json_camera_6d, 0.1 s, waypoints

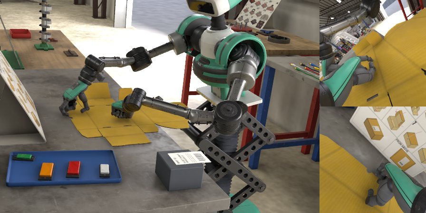R -338 34 1851, 2 92 39, -88 21 -43, 29, tips 16 19 106, 15 81 109, 6 44 74, -10 40 66, -21 39 60. L -147 66 1847, -21 80 56, 36 59 -72, 0, tips 33 -78 95, 29 -111 121, 5 -40 64, -10 -37 59, -22 -38 54. Base. Camera 688, 9 -94 -34
{"right": {"position": [-0.338, 0.034, 1.851], "rotation": [0.481, 0.332, -0.812, -0.877, 0.206, -0.435], "gripper": 0.029, "thumb": [0.016, 0.019, 0.106], "index": [0.015, 0.081, 0.109], "middle": [0.006, 0.044, 0.074], "ring": [-0.010, 0.040, 0.066], "little": [-0.021, 0.039, 0.060]}, "left": {"position": [-0.147, 0.066, 1.847], "rotation": [0.909, -0.053, 0.413, 0.362, 0.594, -0.718], "gripper": 0.000, "thumb": [0.033, -0.078, 0.095], "index": [0.029, -0.111, 0.121], "middle": [0.005, -0.040, 0.064], "ring": [-0.010, -0.037, 0.059], "little": [-0.022, -0.038, 0.054]}, "base": [0.000, 0.000, 0.000]}

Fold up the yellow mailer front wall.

{"right": {"position": [-0.337, 0.038, 1.853], "rotation": [0.481, 0.329, -0.813, -0.876, 0.216, -0.431], "gripper": 0.013, "thumb": [0.016, 0.019, 0.106], "index": [0.016, 0.069, 0.107], "middle": [0.006, 0.043, 0.074], "ring": [-0.010, 0.040, 0.066], "little": [-0.021, 0.039, 0.060]}, "left": {"position": [-0.146, 0.085, 1.851], "rotation": [0.909, -0.052, 0.413, 0.374, 0.535, -0.757], "gripper": 0.000, "thumb": [0.033, -0.079, 0.094], "index": [0.026, -0.081, 0.127], "middle": [0.005, -0.041, 0.063], "ring": [-0.010, -0.037, 0.059], "little": [-0.022, -0.038, 0.054]}, "base": [0.000, 0.000, 0.001]}
